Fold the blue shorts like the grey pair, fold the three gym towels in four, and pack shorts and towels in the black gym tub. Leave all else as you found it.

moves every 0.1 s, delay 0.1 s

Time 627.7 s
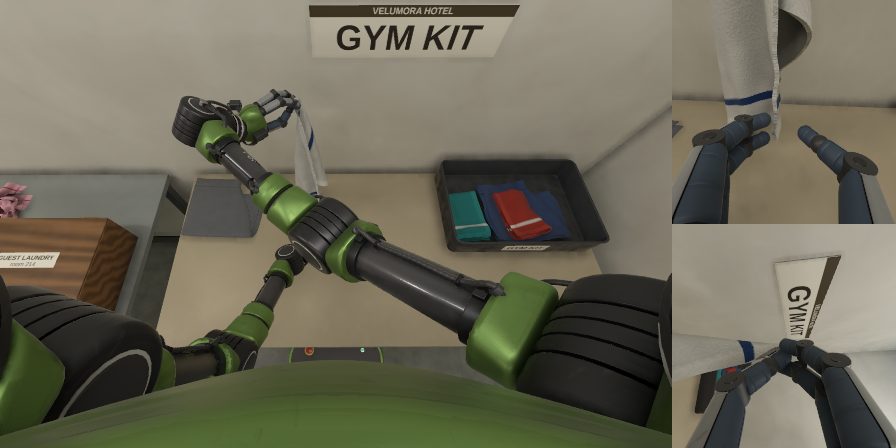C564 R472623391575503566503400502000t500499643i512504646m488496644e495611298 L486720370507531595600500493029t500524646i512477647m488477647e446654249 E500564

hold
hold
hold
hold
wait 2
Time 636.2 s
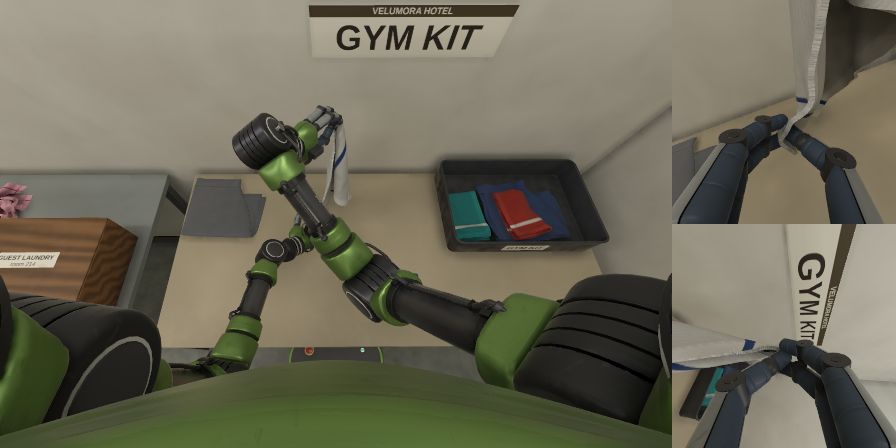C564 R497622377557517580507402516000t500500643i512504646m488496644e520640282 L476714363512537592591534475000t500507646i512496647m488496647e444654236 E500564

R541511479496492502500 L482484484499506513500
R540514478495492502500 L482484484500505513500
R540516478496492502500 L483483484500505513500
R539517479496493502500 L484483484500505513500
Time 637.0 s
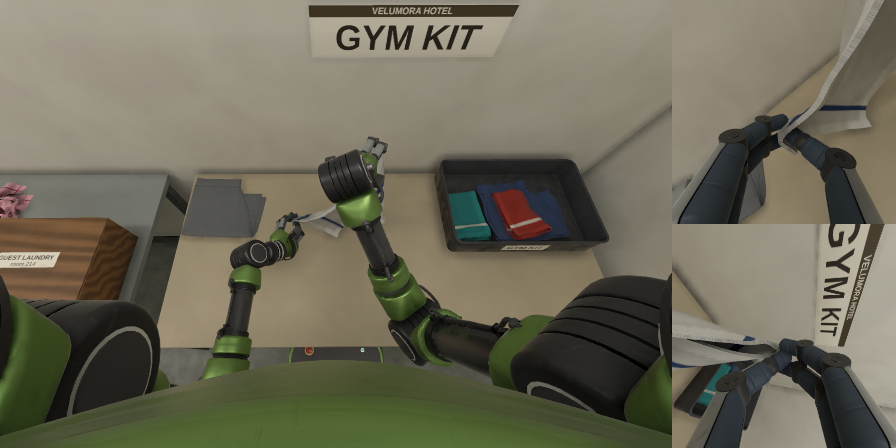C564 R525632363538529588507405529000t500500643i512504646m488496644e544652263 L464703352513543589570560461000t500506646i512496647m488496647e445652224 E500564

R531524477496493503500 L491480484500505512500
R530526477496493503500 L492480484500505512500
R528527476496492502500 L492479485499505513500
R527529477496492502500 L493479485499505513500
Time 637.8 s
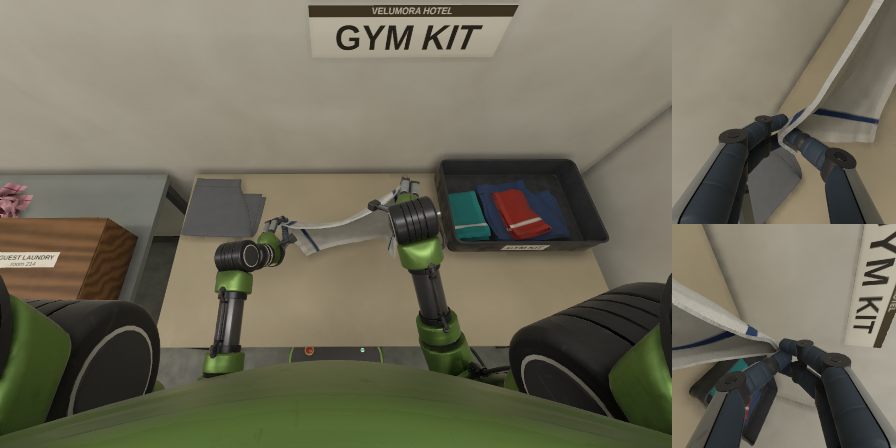C564 R544651349519540589506409540000t500500643i512504646m488496644e560653234 L459690342511548587545575452000t500506645i512496647m488496647e444649215 E500564

R521530475496492503500 L500485482500506514500
R520530474495491503500 L502486481499506514500
R520530474495491503500 L503487480499506514500
R518528475495491502500 L504488481499506513500
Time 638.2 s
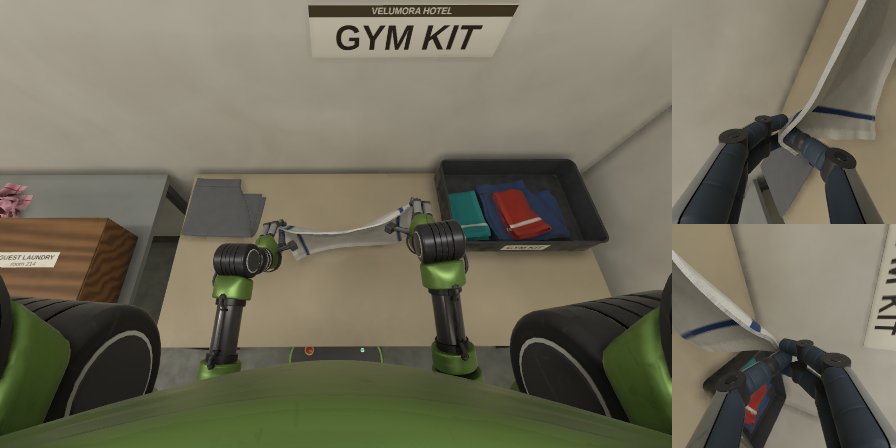C564 R551662341509546588504411546000t500500643i512504646m488496644e559650219 L458685336509551586529581449000t500506645i512496647m488496647e442648211 E500564

R516527476496492502500 L505489483499506513500
R513524479496493502500i500478487 L506491484499505511500
R511521481497494502500 L506492486500504510500
R509518484497495501500 L505494488500504508500
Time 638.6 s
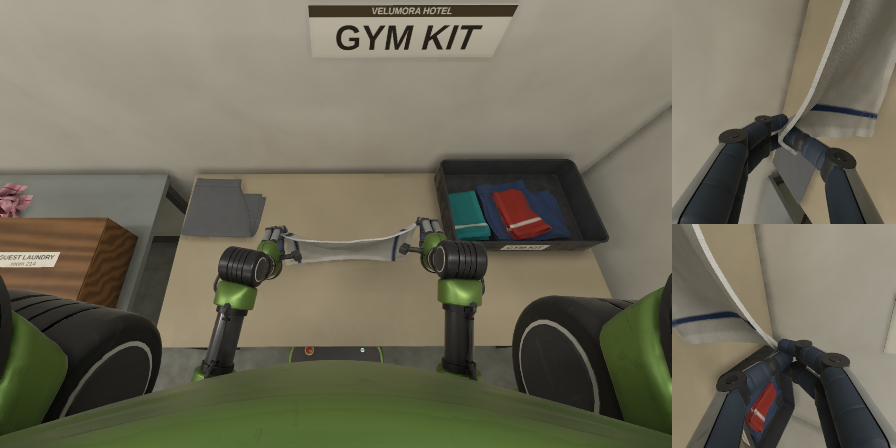C564 R557671333499551586502414551000t500501642i512502645m488496644e552646210 L460681330507553584513583446000t500506645i512496647m488496647e437646208 E500564

R508516486497496501500 L504495490500503507500
R506512489498497501500 L504496491500503506500
R505509492498497501500 L503497493500502505500
R503506495 L502498496
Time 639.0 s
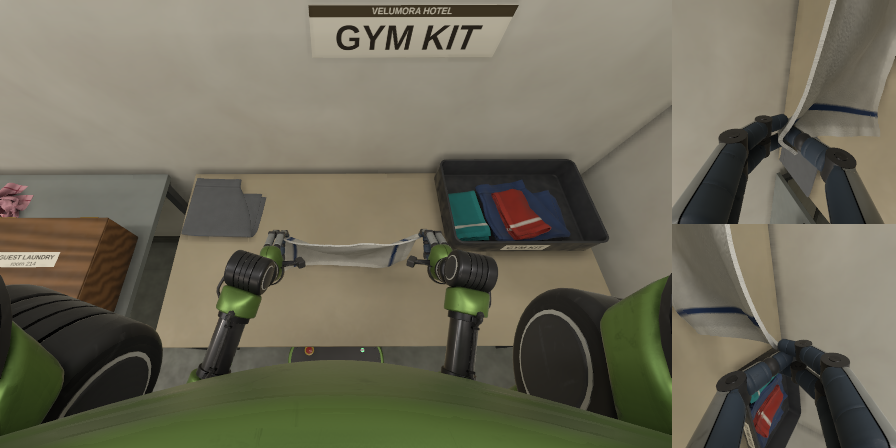C564 R560677328493553584500415553000t500501642i512502645m488496644e546644207 L462679326506554584503584446000t500506645i512496647m488496647e432645207 E500564

hold
R500501499
hold
hold
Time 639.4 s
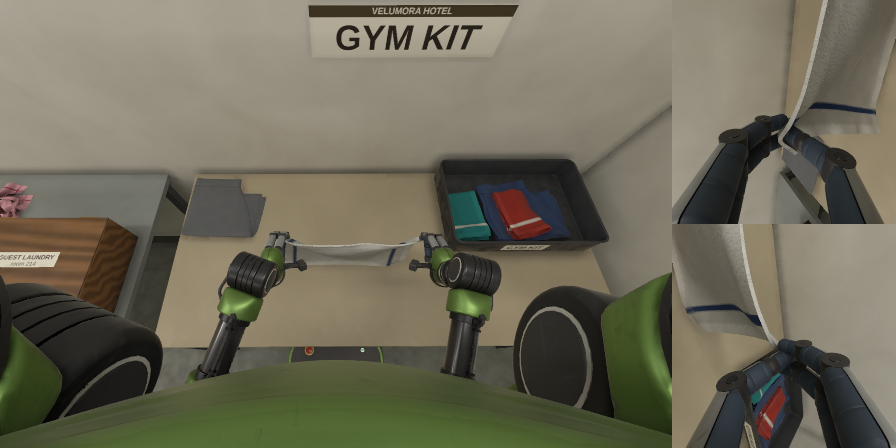C564 R561679327492554584500416554000t500501642i512502645m488496644e545644206 L462679325505554584501584446000t500506645i512496647m488496647e431645207 E500564

hold
hold
R500500500 L500500500
hold
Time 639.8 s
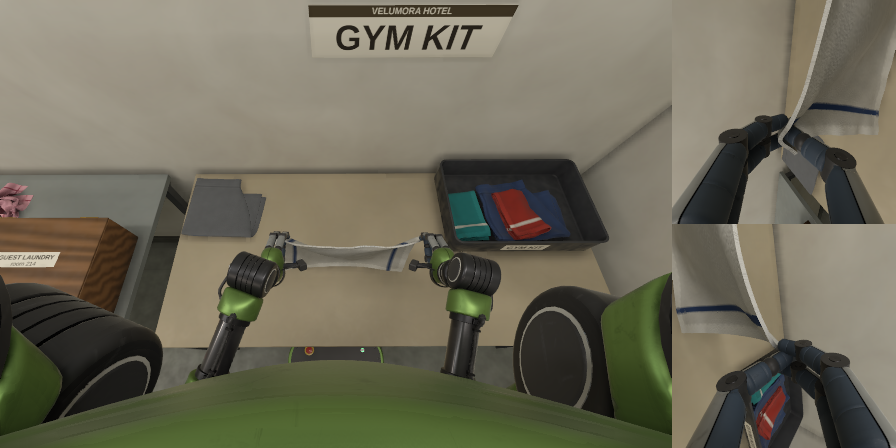C564 R561679326492554584500416554000t500501642i512502645m488496644e545644206 L462679325506554584501584446000t500506645i512496647m488496647e431645207 E500564

hold
R500500500 L500500500
hold
hold
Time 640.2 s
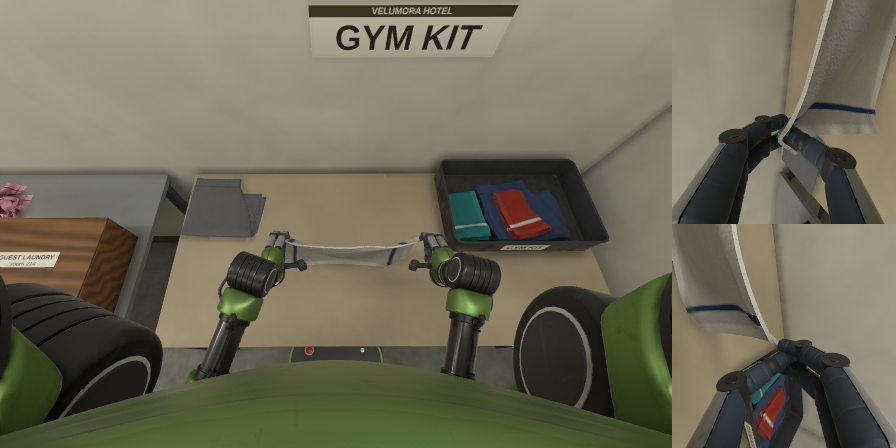C564 R561679327492554584500416554000t500501642i512502645m488496644e545644206 L462679325506554584501584446000t500506645i512496647m488496647e431645207 E500564

hold
hold
hold
hold
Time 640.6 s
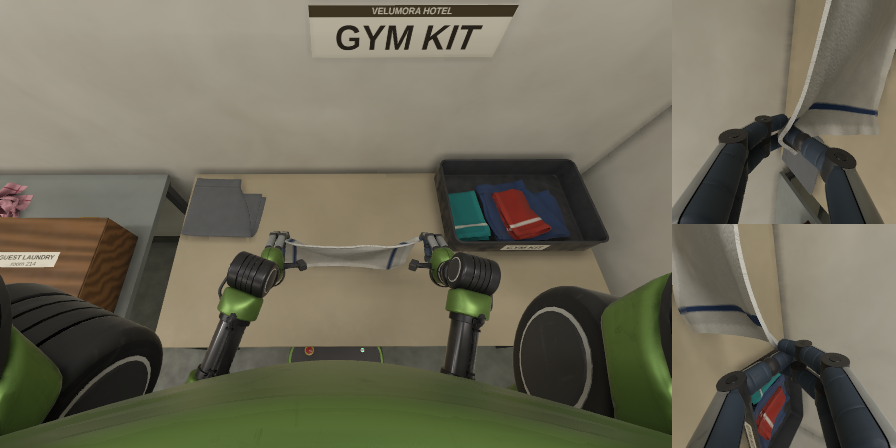C564 R561679327492554584500416554000t500501642i512502645m488496644e545644206 L462679325506554584501584446000t500506645i512496647m488496647e431645207 E500564

hold
hold
hold
hold
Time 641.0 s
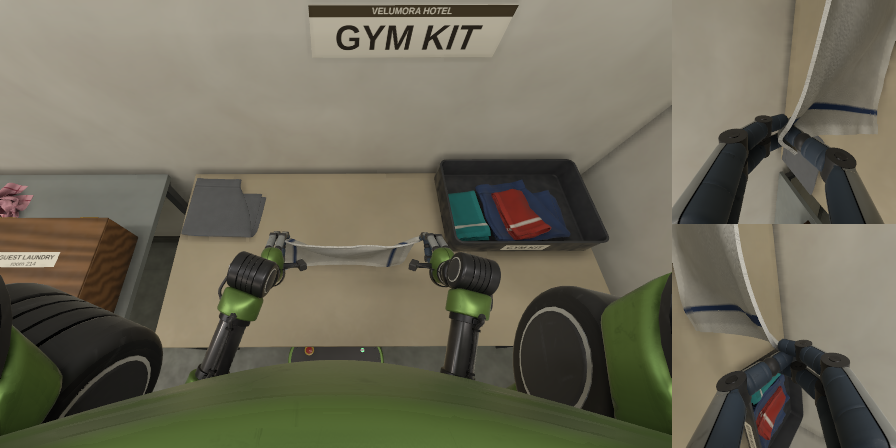C564 R561679327492554584500416554000t500501642i512502645m488496644e545644206 L462679325506554584501584446000t500506645i512496647m488496647e431645207 E500564

hold
hold
hold
hold
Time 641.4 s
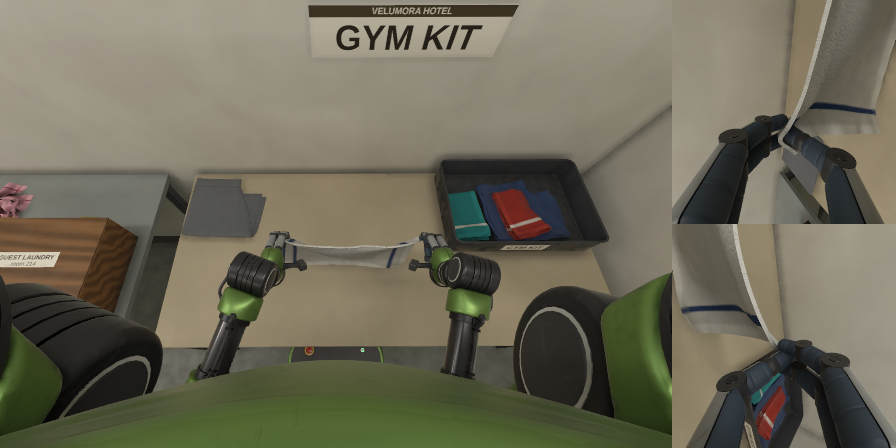C564 R561679327492554584500416554000t500501642i512502645m488496644e545644206 L462679325506554584501584446000t500506645i512496647m488496647e431645207 E500564

hold
hold
hold
hold
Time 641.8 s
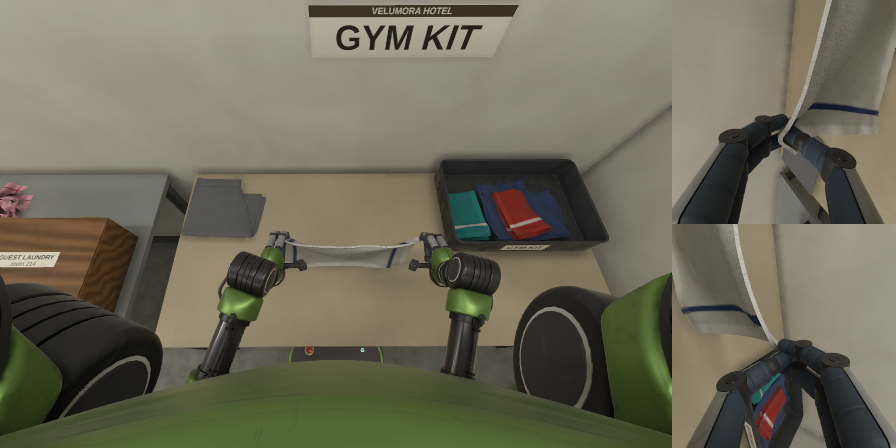C564 R561679327492554584500416554000t500501642i512502645m488496644e545644206 L462679325506554584501584446000t500506645i512496647m488496647e431645207 E500564

hold
hold
hold
hold
R501500499 L499501499499500500500
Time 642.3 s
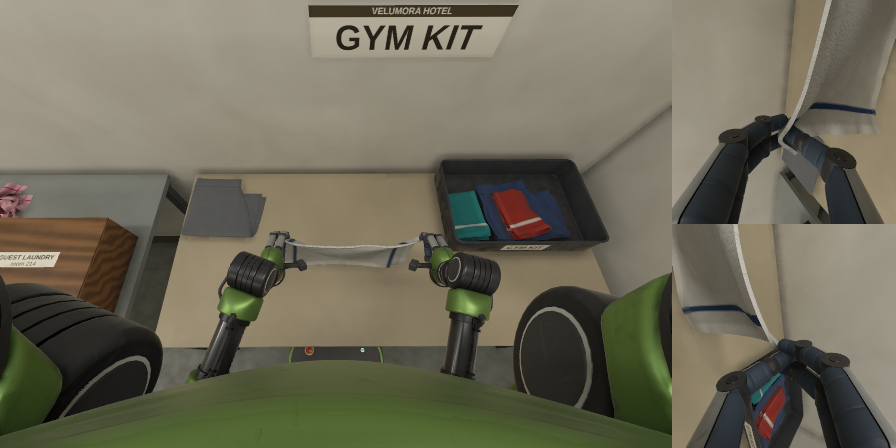C564 R561679327492554584500416554000t500501642i512502645m488496644e545644206 L462679325506554584501584446000t500506645i512496647m488496647e431645207 E500564

R502500498 L498503498
R503500496499500500500 L497506496
R503500495 L496508495498501500500
R503500496 L495510494
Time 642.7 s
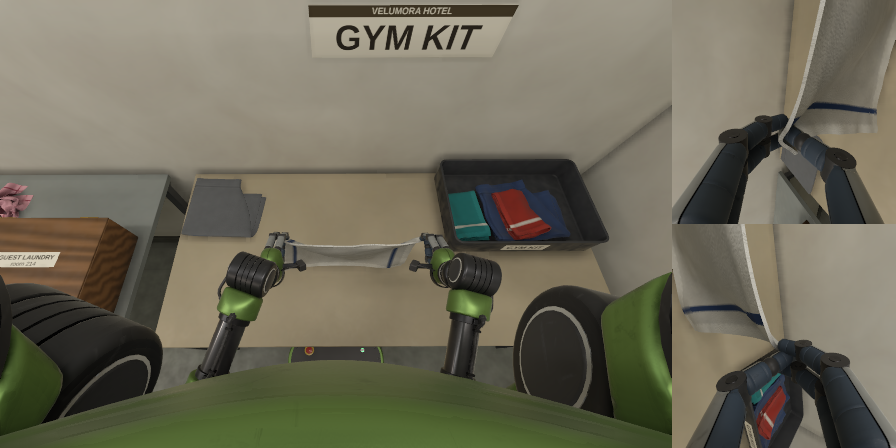C564 R561679326492554583500416555000t500501642i512502645m488496644e544644206 L462680325506555584501584445000t500506645i512496647m488496647e431645207 E500564

R502500497499500500500 L495511494498500500500
L497509496
R501500500 L499505498499500500500
hold
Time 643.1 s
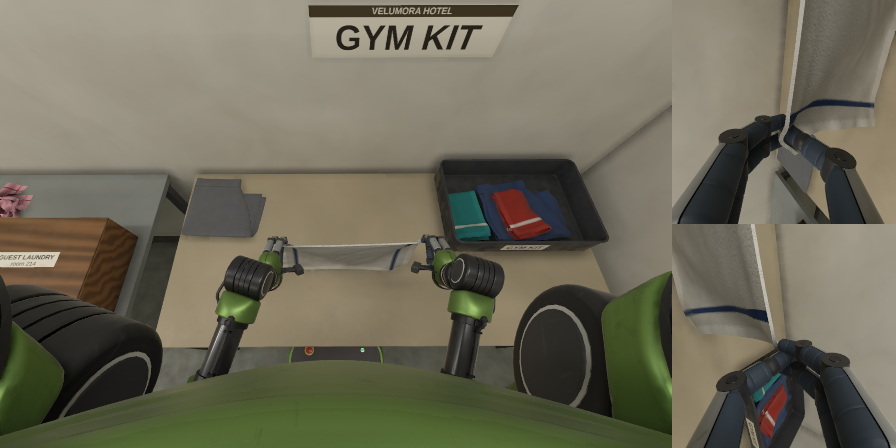C564 R562679325492555583500417556000t500501642i512502645m488496644e543644206 L460683323506556582501582443000t500506645i512496647m488496647e432644205 E500564

hold
hold
hold
hold
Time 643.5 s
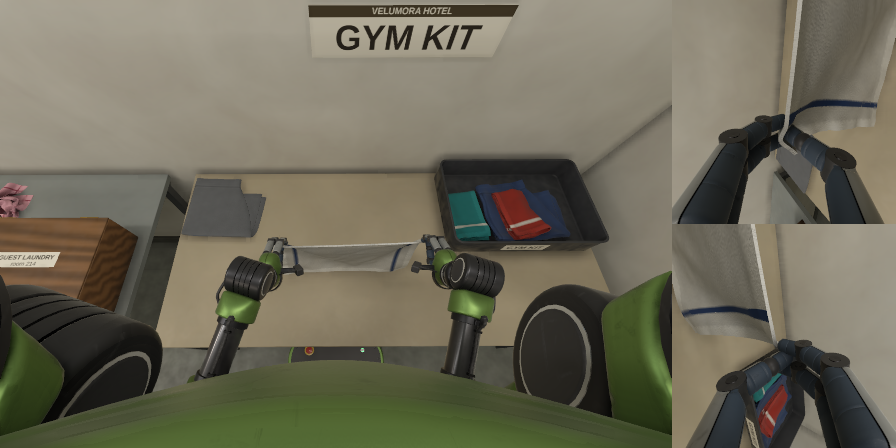C564 R562679325492556583500417556000t500501642i512502645m488496644e543644206 L460684323506557582501582443000t500506645i512496647m488496647e432644205 E500564

hold
hold
hold
hold
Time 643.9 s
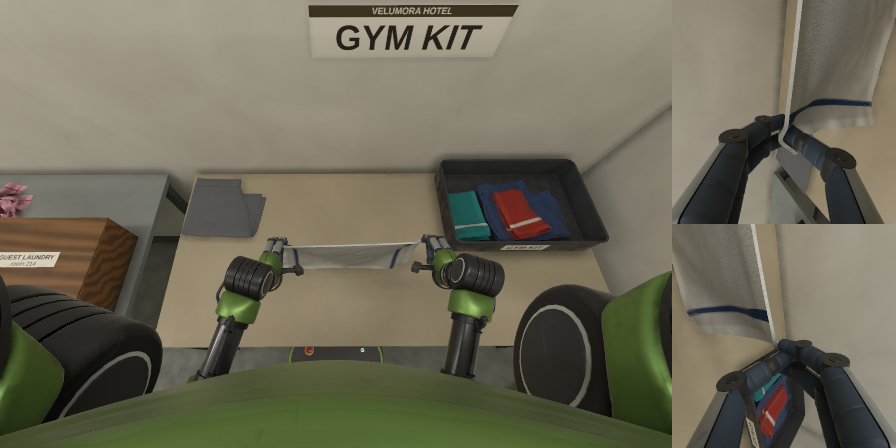C564 R562679325492556583500417556000t500501642i512502645m488496644e543644207 L460684323506557582501582443000t500506645i512496647m488496647e432644205 E500564

hold
hold
hold
hold
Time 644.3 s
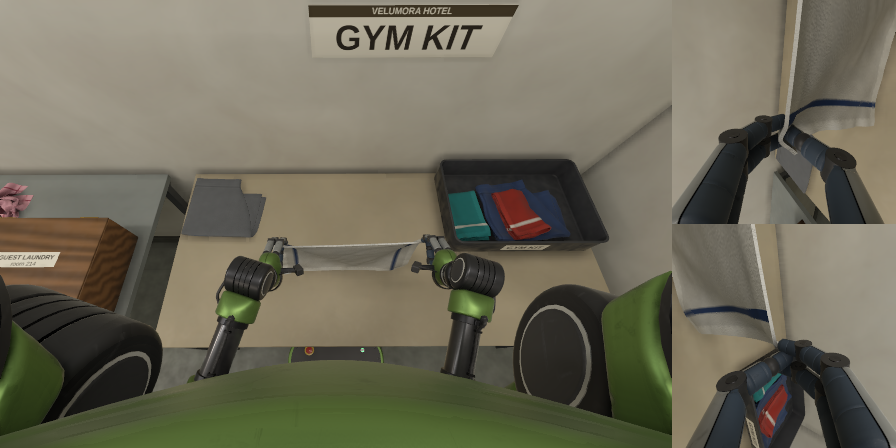C564 R562679325492556583500417556000t500501642i512502645m488496644e543644206 L460684323506557582501582443000t500506645i512496647m488496647e432644205 E500564

hold
hold
hold
hold
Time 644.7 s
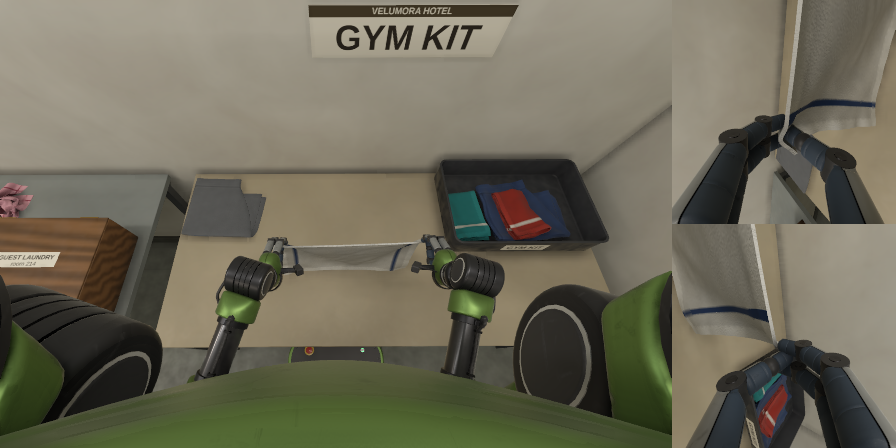C564 R562679325492556583500417556000t500501642i512502645m488496644e543644207 L460684323506557582501582443000t500506645i512496647m488496647e432644205 E500564

hold
hold
hold
hold
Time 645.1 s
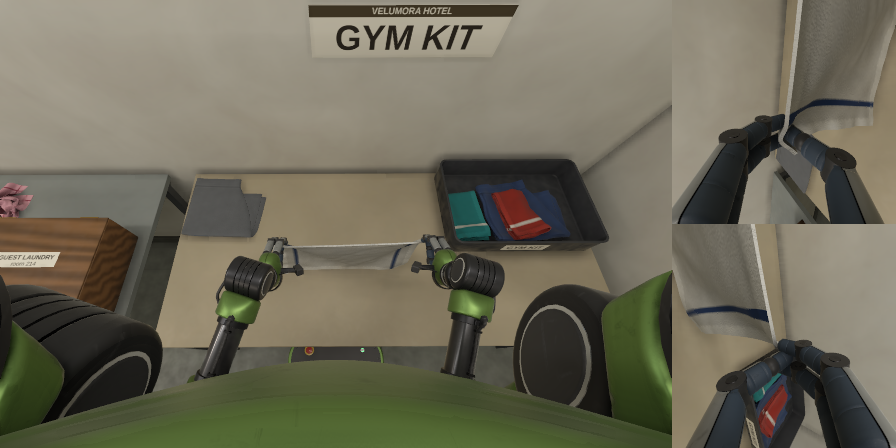C564 R562679325492556583500417556000t500501642i512502645m488496644e543644206 L460684323506557582501582443000t500506645i512496647m488496647e432644205 E500564

hold
hold
hold
hold
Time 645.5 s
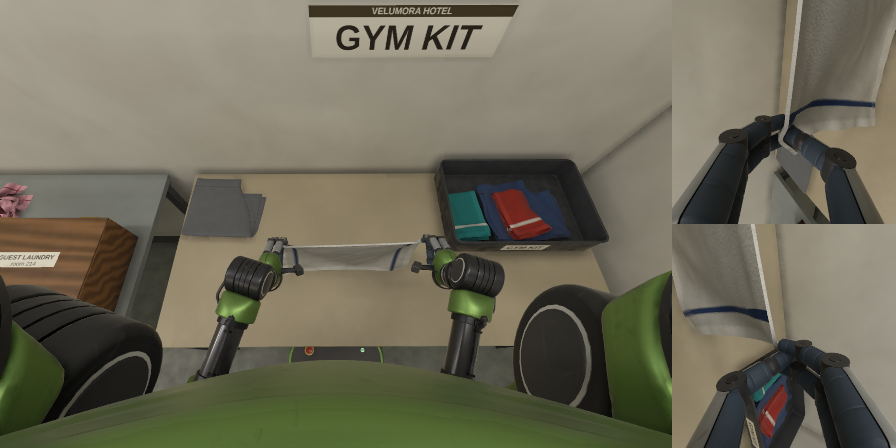C564 R562679325492556583500417556000t500501642i512502645m488496644e543644207 L460684323506557582501582443000t500506645i512496647m488496647e432644205 E500564

R499500501 L499501501
R498500502499500499500 L498502503
R496501505 L497504506499500500500
R495502506498500500500 L496505508
R495504507498500500500 L496508509498500500500
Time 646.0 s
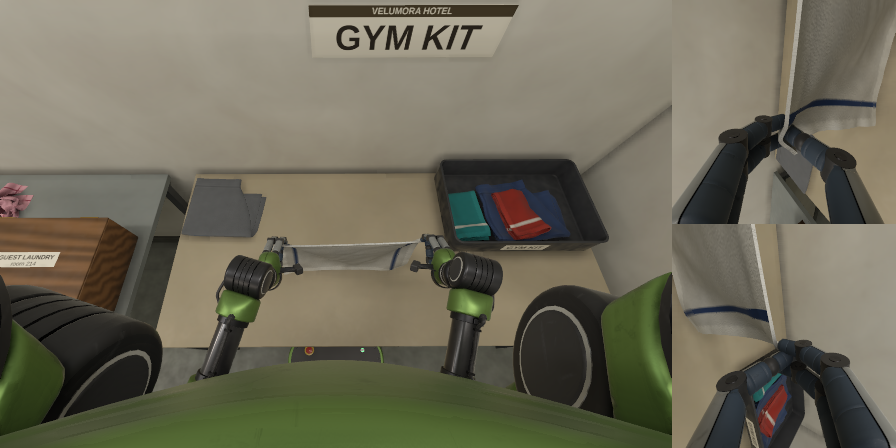C564 R561679326492556582499417556000t500501642i512502645m488496644e545644207 L460684324506557582501582443000t500506645i512496647m488496647e433644206 E500564

R496505508498500500500 L496510509
R497508508498500500500 L497513508498499501500
R498512507497499500500 L498516506497500501500
R499517506496499500500 L499519505497500500500
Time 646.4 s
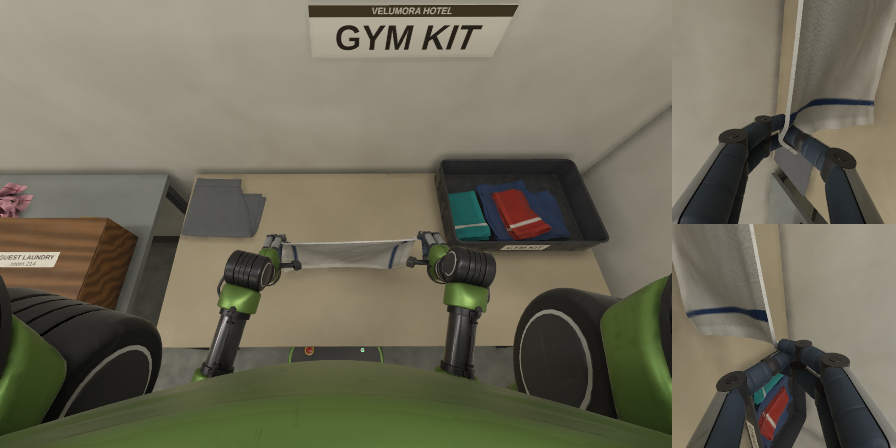C564 R560681328492558581499419558000t500501642i512502645m488496644e547646210 L458688327506558581501581441000t500506645i512496647m488496647e436646208 E500564

R500520506496500500500 L500520505497500500500
R500520508497500500500 L500519507497500500500
R500518511498500500500 L500517510
R500516515498500500500 L500515514498500500500
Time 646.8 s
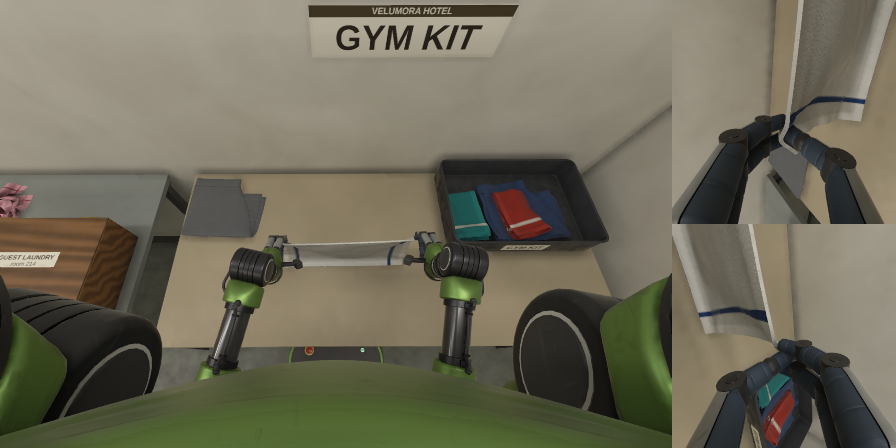C564 R559688331492562578499421562000t500501642i512502645m488496644e549648213 L458694329506561579501579439000t500506645i512496647m488496647e437647211 E500564

R500515518 L500514516498500500500
R501514520498500500500 L500513517498500500500
R500514520 L500513518498500500500
R500513519498500500500 L500513518498500500500
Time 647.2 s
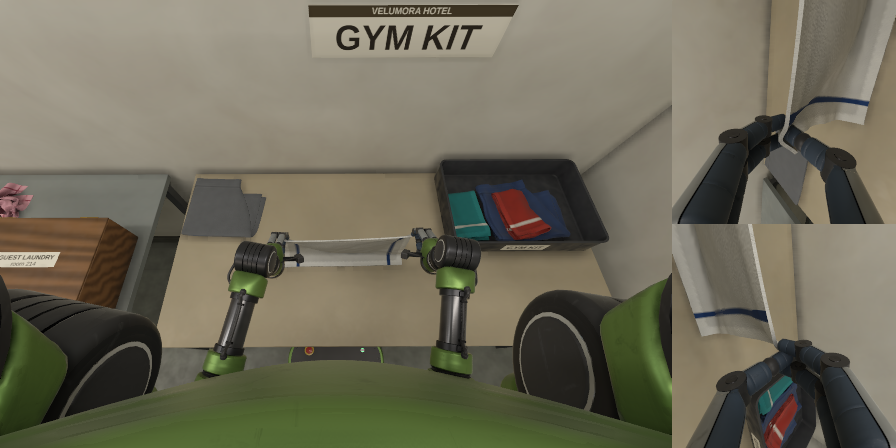C564 R559693336492563577499422563000t500501642i512502645m488496644e551650220 L458699333506563578501578437000t500506645i512496647m488496647e439650217 E500564

R500513518 L500513517498500500500
R500513518498500500500 L500513517498500500500
R500513518498500500500 L500512517
R500512518498500499500 L499512517498500500500
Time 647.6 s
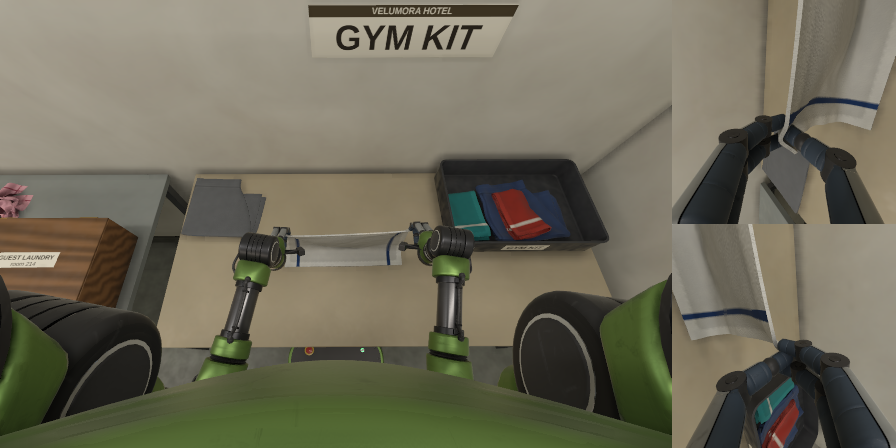C564 R559698343492565576499424565000t500501642i512502645m488496644e552652227 L458704340506565576501576435000t500506645i512496647m488496647e441652224 E500564

R500512518498500499500 L499512517
R500512518498500500500 L499512517498500500500
R500512519 L500512517498500500500
R500512518498500500500 L500512518498500500500
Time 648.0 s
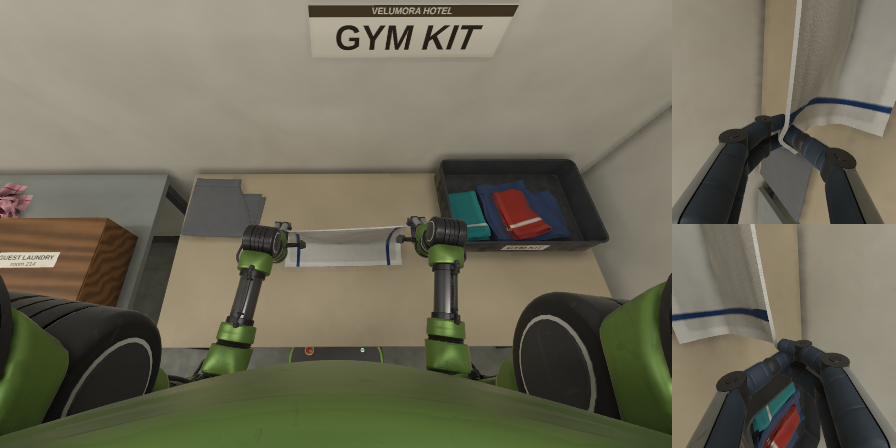C564 R559703350492567574498425567000t500501642i512502645m488496644e553653234 L458709346506566575501575433000t500506645i512496647m488496647e442653231 E500564

R500512518 L500512517498500500500
R500512518498500500500 L500512517
R500513517 L500512517498500500500
R500513517499500500500 L500513517
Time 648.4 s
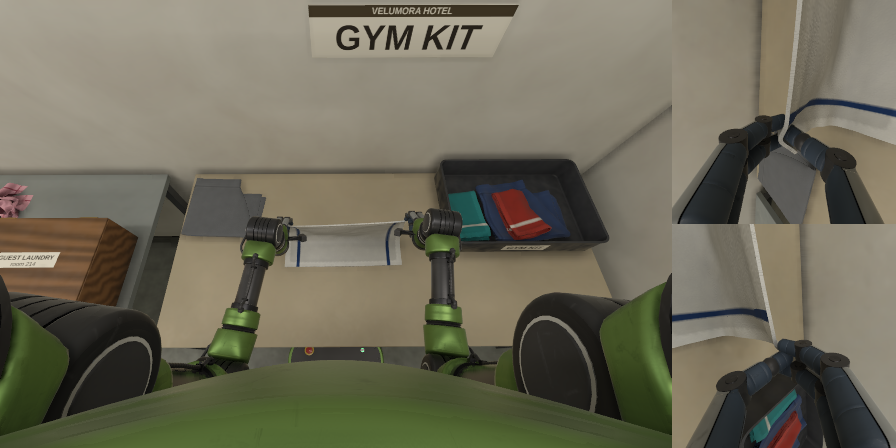C564 R559707355492568573498427568000t500501642i512502645m488496644e554654242 L458713352506568573502573432000t500506645i512496647m488496647e444654238 E500564

R500513517499500500500 L500513518
R500512517 L499513517499500501500
R500511516499500500500 L499512516
R500511514499500500500 L499510514499500500500
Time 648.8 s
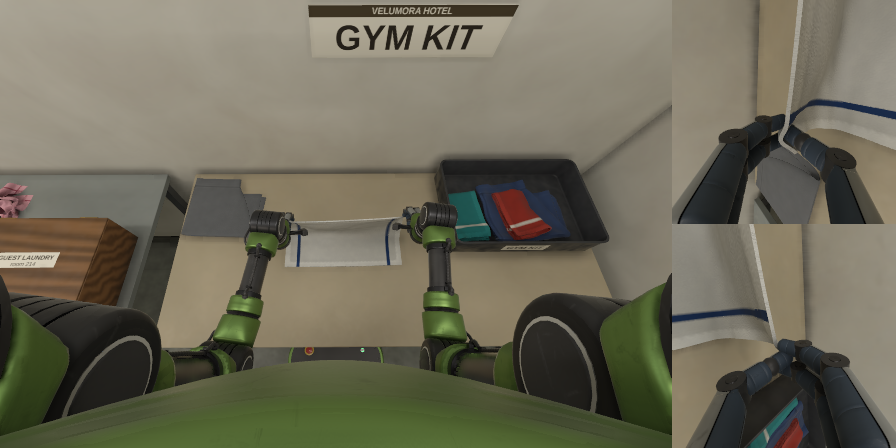C564 R559712362492569572499428569000t500501642i512502645m488496644e555654249 L458718359506569572501572431000t500506645i512496647m488496647e444654246 E500564

R500510512 L500509512499500500500
R500508510499500500500 L500508510
R500506509 L500507509499501500500
R500505507 L500505507
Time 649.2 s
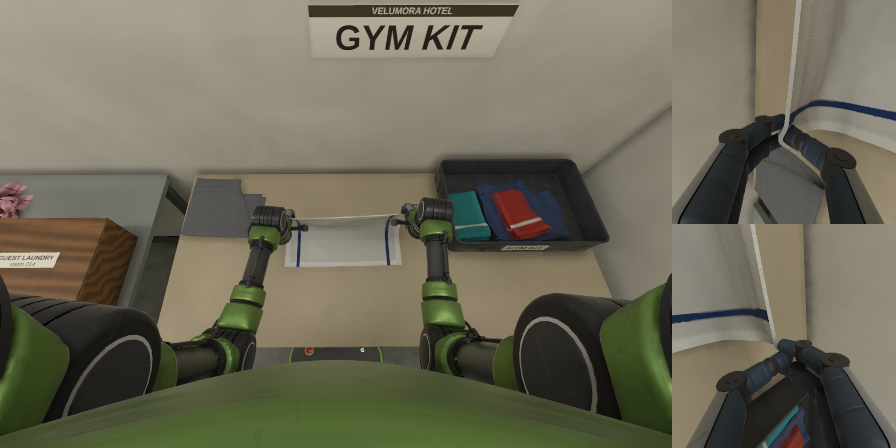C564 R559716367492570571499429570000t500501642i512502645m488496644e555654254 L457722364505570571501571430000t500506645i512496647m488496647e445654252 E500564

R500503505 L500504505
hold
R500500500
hold
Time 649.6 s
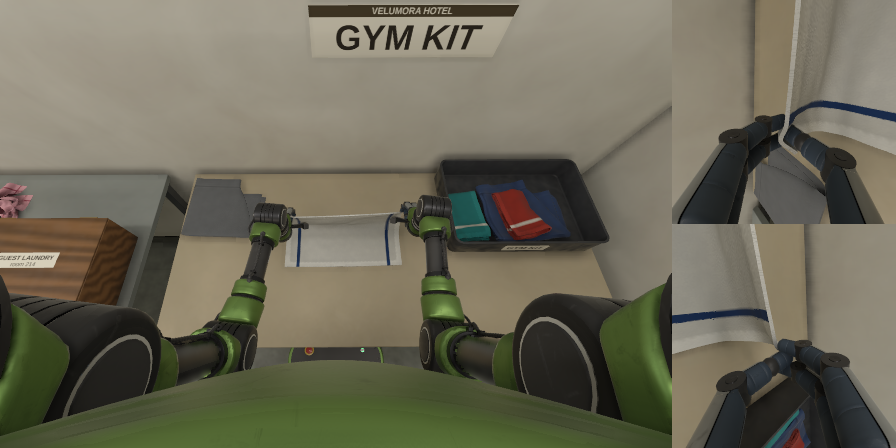C564 R559717369492570571499429571000t500501642i512502645m488496644e556654257 L458724366506570571501571429000t500506645i512496647m488496647e445654255 E500564

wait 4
L499499498
hold
hold
hold
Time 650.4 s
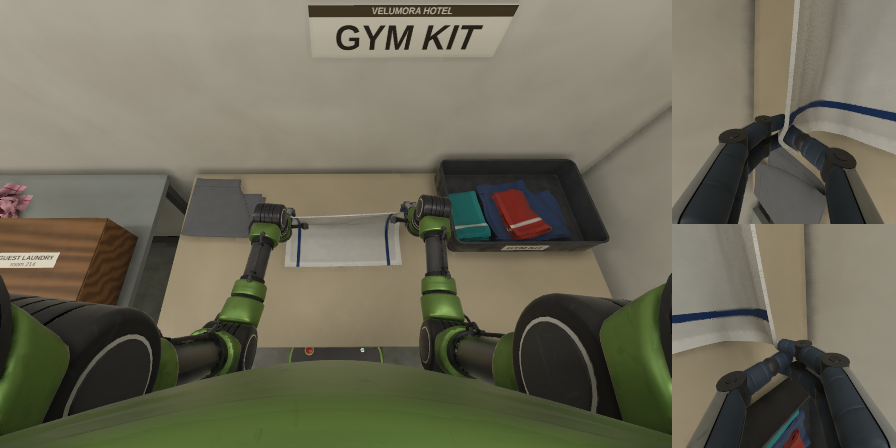C564 R559717369492570571499429570000t500501642i512502645m488496644e556654257 L457724366506570571501571429000t500506645i512496647m488496647e445654254 E500564

hold
R499501499 L500501499
R499504498 L499503499
R498506498 L499506499
R498509497 L498508499
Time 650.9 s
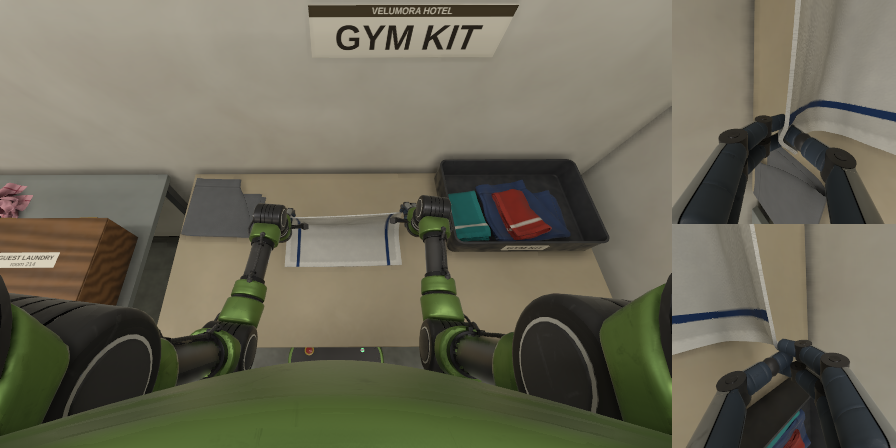C564 R559718369492570571499429570000t500501642i512502645m488496644e556654257 L457724366506570571501571429000t500506645i512496647m488496647e445654254 E500564

R497511496 L498509498
R497512495499500500500 L498510498
R498513493 L498512497
R499514492 L499513496499500500500
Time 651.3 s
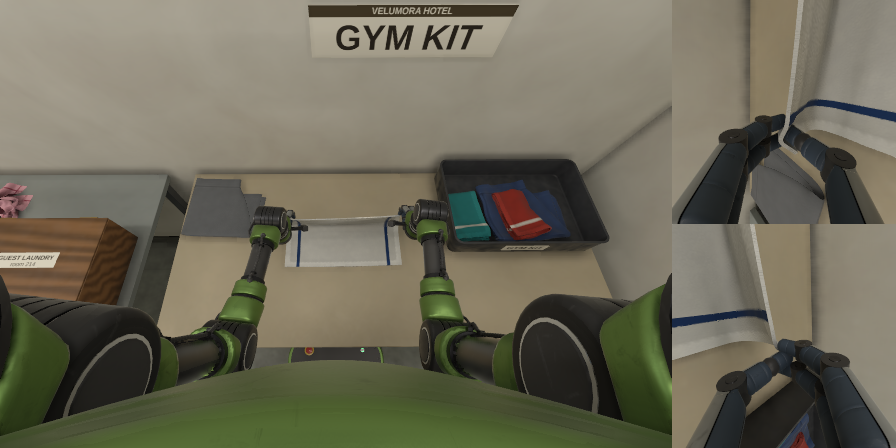C564 R558722368492571570499429571000t500501642i512502645m488496644e556654257 L457728365506570571501571429000t500506645i512496647m488496647e445654255 E500564

R499514490 L499512494
R500513487 L500511492
R500512484 L500510489
R500511482 L500510487
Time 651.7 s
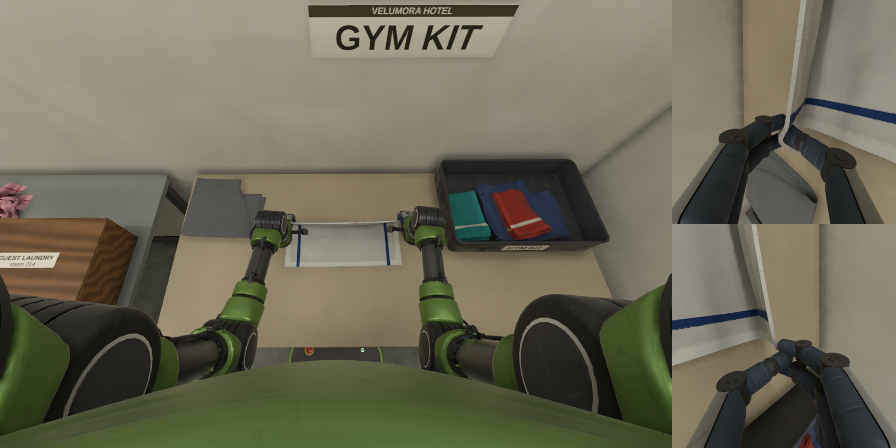C564 R558727365492571570499430571000t500501642i512502645m488496644e555654255 L457732364506571570501570429000t500506645i512496647m488496647e445654255 E500564

R500510482 L500509485
R500510480 L500509485
R500510481 L500508485
R500511480 L500508484
